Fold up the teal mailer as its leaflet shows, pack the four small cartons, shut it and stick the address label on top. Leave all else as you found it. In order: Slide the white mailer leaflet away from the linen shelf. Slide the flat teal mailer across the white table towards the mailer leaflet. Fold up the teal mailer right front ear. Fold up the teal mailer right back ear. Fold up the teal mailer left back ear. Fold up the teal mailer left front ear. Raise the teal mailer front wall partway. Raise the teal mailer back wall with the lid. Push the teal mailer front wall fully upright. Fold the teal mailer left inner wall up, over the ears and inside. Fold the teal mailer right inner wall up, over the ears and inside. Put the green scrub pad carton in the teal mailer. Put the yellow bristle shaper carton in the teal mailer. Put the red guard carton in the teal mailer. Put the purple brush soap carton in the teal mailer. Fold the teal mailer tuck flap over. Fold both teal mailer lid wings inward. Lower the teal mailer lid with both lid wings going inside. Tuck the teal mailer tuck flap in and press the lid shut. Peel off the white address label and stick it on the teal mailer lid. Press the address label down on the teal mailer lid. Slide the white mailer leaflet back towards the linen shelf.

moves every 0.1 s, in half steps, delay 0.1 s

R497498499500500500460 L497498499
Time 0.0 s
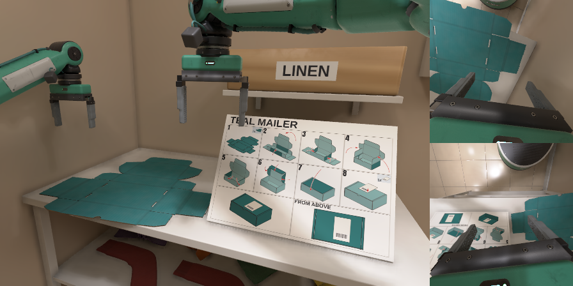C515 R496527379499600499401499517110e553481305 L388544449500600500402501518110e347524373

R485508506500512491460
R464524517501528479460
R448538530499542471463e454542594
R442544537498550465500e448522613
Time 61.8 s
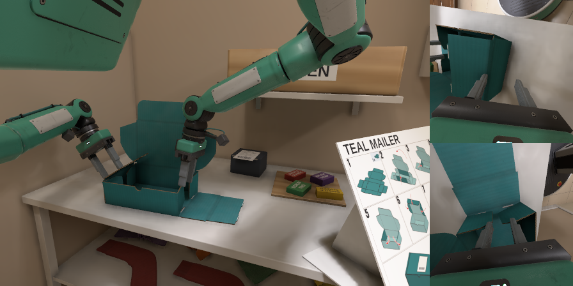C515 R477579422483598491471486405038e560481388 L421579440550586489417551523059e382539355

L555514494531490528500
L542522500539488534500
L525524507546488534500
L516526510549490531500
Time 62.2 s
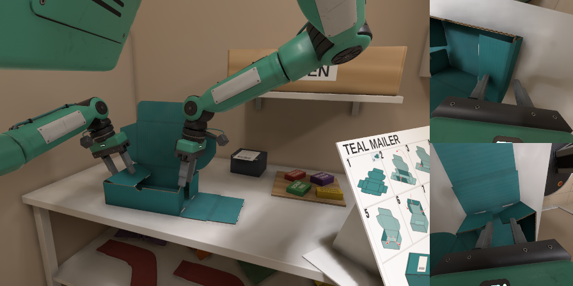C515 R477579422482598491471486405037e560482388 L430581440530594516407525526052e385544344

L508532512550494529500
L502536514550496527480
L492536515543498525500
L483528513533500519460
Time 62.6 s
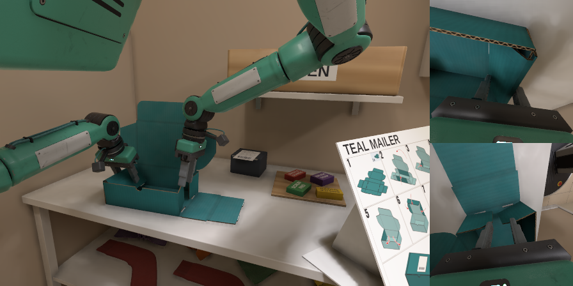C515 R477579422482598491471486405037e560482388 L430587443511587548404498526033e384548333

L490522507518502511467
L498520501505500503500
L500514500499498496500
L496508501495498491500
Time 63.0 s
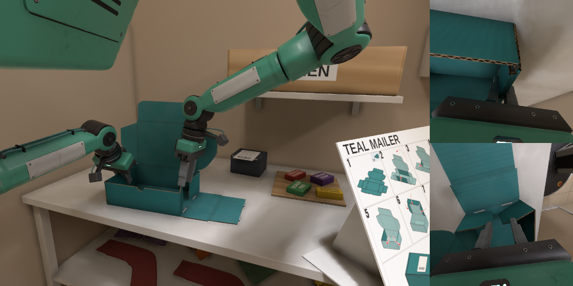C515 R477579422482598491471486405038e559482388 L428588444513583553404497528009e382548331

hold
L494508502498498501500
hold
hold
R510522493 L496518501498500501507
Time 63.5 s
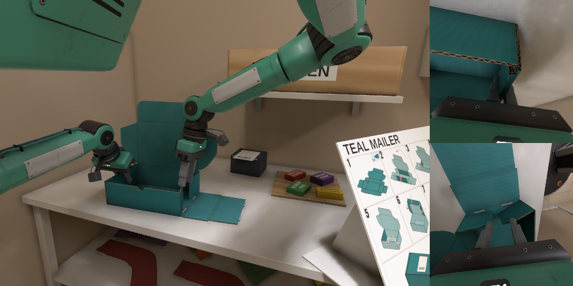C515 R477580422482598491471486405037e560482388 L428588444515583553404500527008e381549331

R510518493 L496526501
R509518495 L496536501
R505518496 L498544501499500502507
L498548501
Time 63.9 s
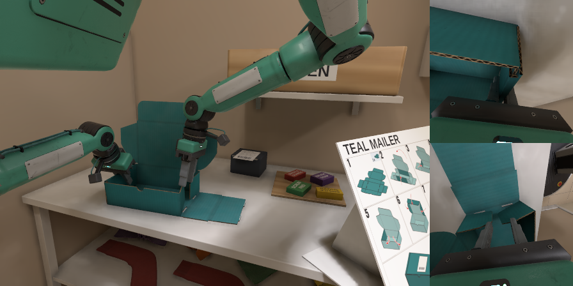C515 R478579422482598491471486405038e560482388 L428590444514584553403500526010e382549331

L498544499
hold
L498532499
hold
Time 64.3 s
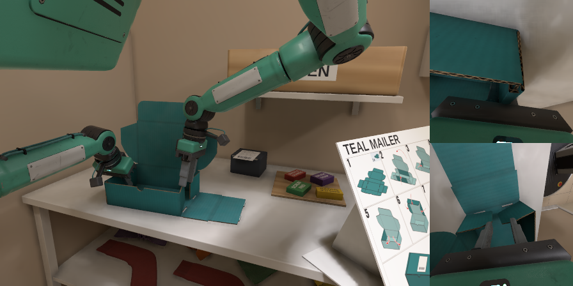C515 R478579422483598491471486405038e560482388 L428592444514584552403500526009e382548331

hold
R501496498 L498530501502502499490
R504476499504500499462 L498528501
R527468498514508498500
R553470497522520496500e556466471
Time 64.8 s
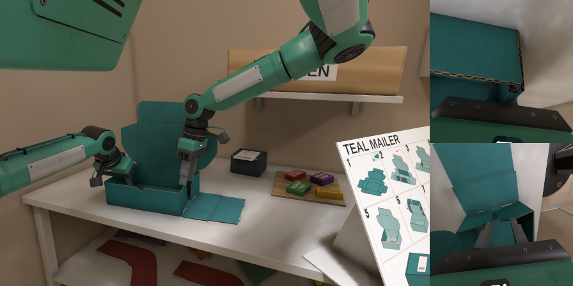C515 R479576422483598493470488405025e563479387 L428592444514584552403500526009e382549331

R567482488513538496500
R564494483499552498500
R556502483492558500500
R549504483490562501500
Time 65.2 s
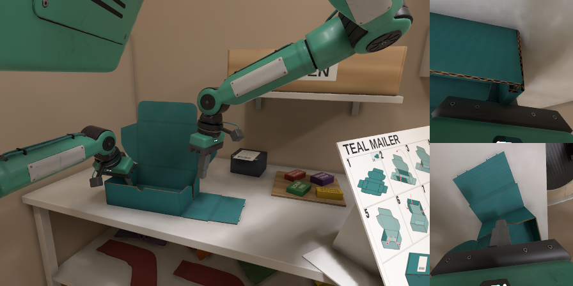C515 R492573419485599504443495418000e575476378 L428592444514584552404500526009e382549331

R547504484490564501500
R545504484490564501500e530498468
R546508486490562501500
R545510491492562500500
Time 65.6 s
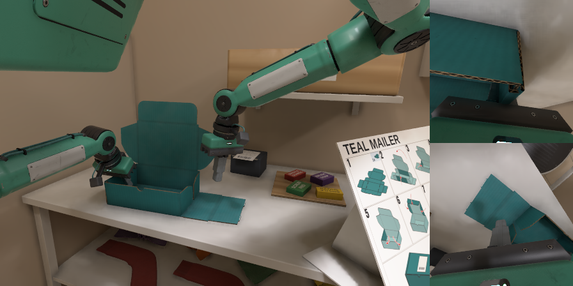C515 R503574415486599504412490453000e582476371 L428592444514584552404500526009e382549331

R546514493491562498500
R544518493491562498500
R544524495491562498500e513506480
R544534495493560498500e509508483
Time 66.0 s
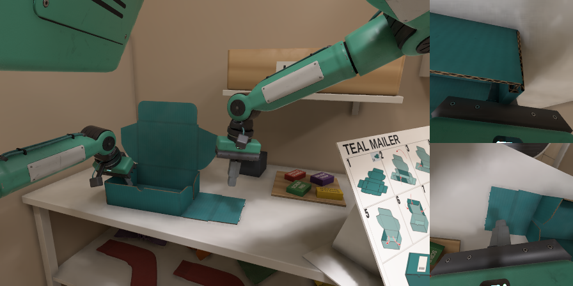C515 R513578414489599503401489497000e586478365 L428592444514584552404500526009e382549331

R541550496494544493500
R532566495495526489500
R518564497497510490500
R508552498498502494500
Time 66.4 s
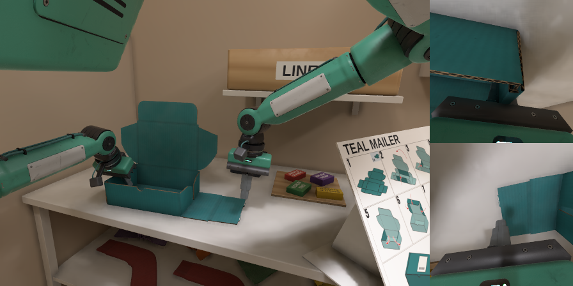C515 R521589413495600502404495526000e584483364 L428592444514584552404500526009e382549331

R500540500
R498532501499500498500
R498518499
hold
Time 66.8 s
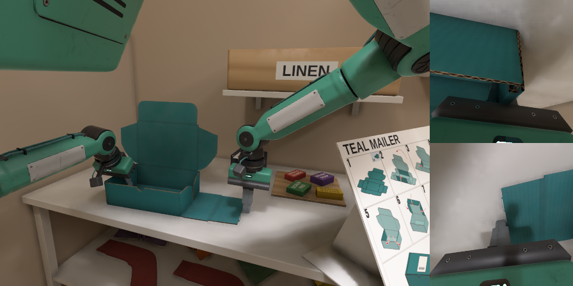C515 R521596413497600501404497526000e582486365 L428592444514584552404500526009e382549331

hold
R494506500
R489506503
R485506505
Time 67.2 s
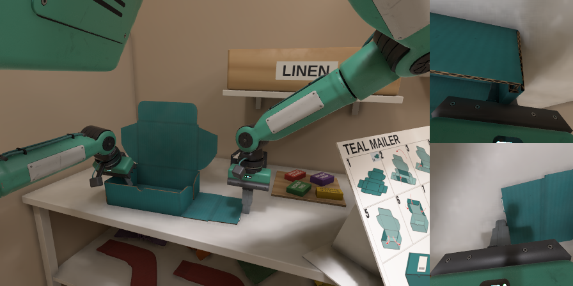C515 R521596413497600501404497526000e582486366 L428592444514584552404500526009e382549331

R481504506
R482496503501500504500
R487486504502500506500
R485472505503500510500e513482494
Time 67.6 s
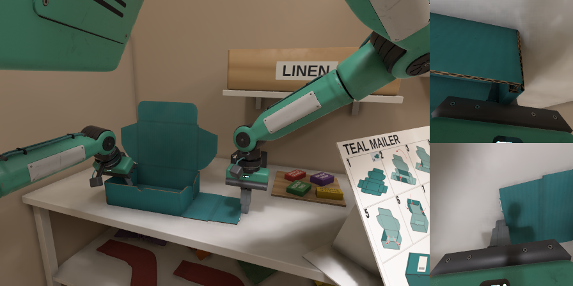C515 R520596413498600500404498527000e581486366 L428592444514584552404500526009e382549331

R483464505504500513500
R477460507505500515500
R473458508506498519500
R466458510507500523500
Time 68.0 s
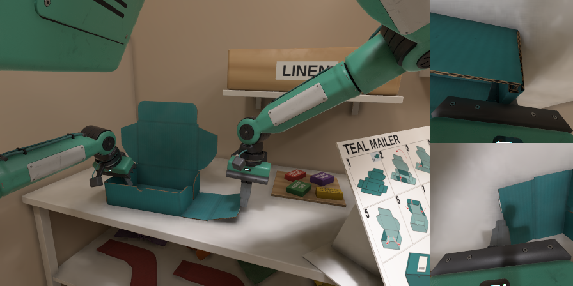C515 R519589413490599502404490526000e585482363 L428592444514584552404500526009e382549331

R462464511507500525500
R458476513509500529500
R456488513510500533500
R460502512510500533500
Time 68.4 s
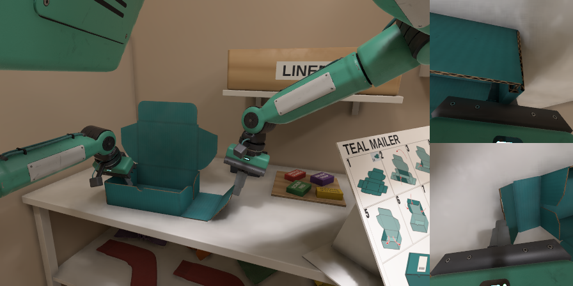C515 R512583415472596507408471525000e588482360 L428592444514584552404500526009e382549331

R466512510509500531500
R473530506506500519500
R479542506e483522511
R483546505501500498500e477520521
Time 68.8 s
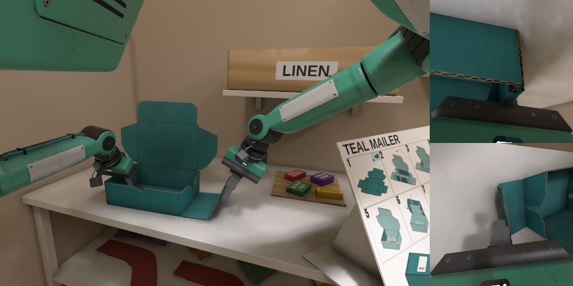C515 R506587417456589512414454523000e586486359 L428592444514584552404500526009e382549331

R487542504500500492500
R488530502498500492500
R486514502498500494500
R487486504
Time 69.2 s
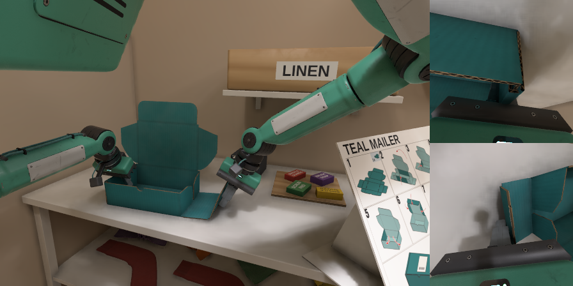C515 R504594417460591511412458524000e583489362 L428592444514584552404500526009e382549331

R485462505501500502500
R483448505503500510500
R481448506505500515540
R477456507505500515540
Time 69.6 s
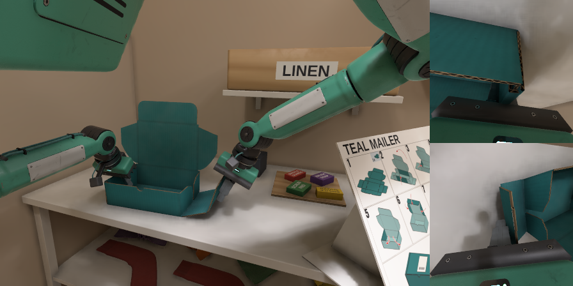C515 R501587418456589512414455523000e585486361 L428592444514584552404500527009e382549331

R473468508504500513540
R481484508503500510533
R493494504
hold
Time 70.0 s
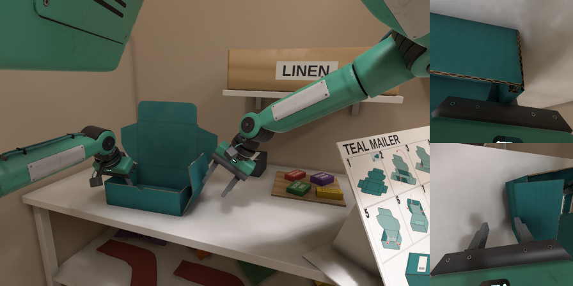C515 R497581419449585514418447522060e586486360 L428592444514584552404500527009e382549331

hold
hold
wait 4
R497502503
hold
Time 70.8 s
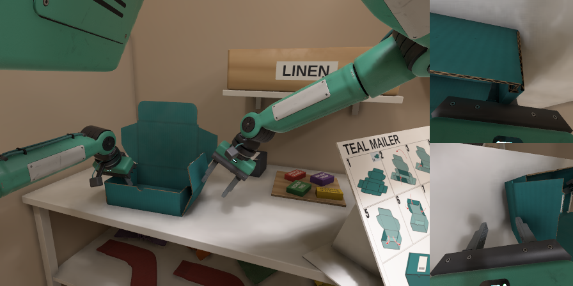C515 R498581419449585514418447522060e586486360 L428592444514584552404500527009e382549331

hold
R479494506501500502500
R458488513
R444490517501500502500e474506533
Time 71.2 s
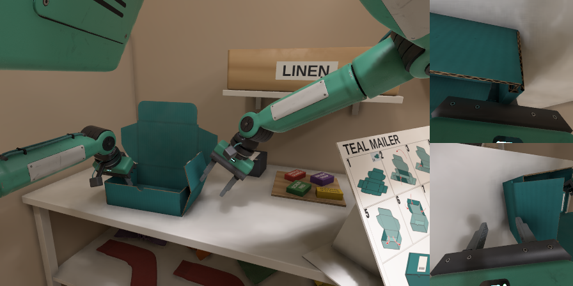C515 R494580420448584514419446522060e584487362 L428592444514584552404500527009e382549331

R440496516499502498500
R443500517502504485500
R445504519506508471493
R452512521513510461500
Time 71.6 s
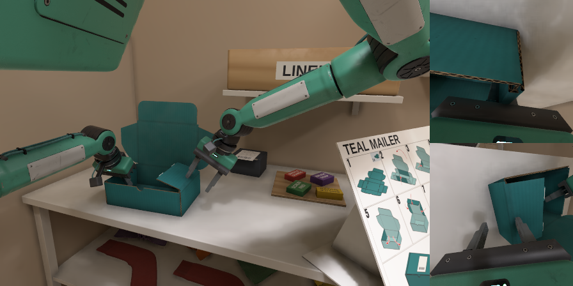C515 R483579424457588518414454523052e577489370 L428592444514584552404500527009e382549331

R470520519517512451500
R487522519522512448500e432528545 L499526498502500499500
R493524517526512448500e426528545
R498528515529508450500
